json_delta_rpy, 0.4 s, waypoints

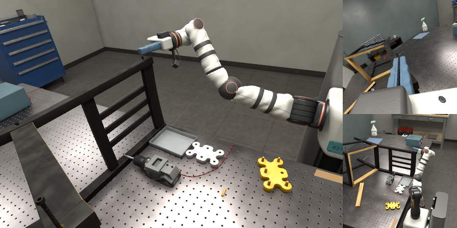R 248 -707 361, 90 -43 -3, -43 -89 -15, 3. Camera 876 -182 627, -68 -47 -56, -51 86 -10

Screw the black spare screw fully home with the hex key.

{"arm": {"position": {"x": 2.3, "y": -0.4, "z": -3.3}, "rotation": {"roll": 2.3, "pitch": 5.1, "yaw": -10.5}, "grip": 0.00}}
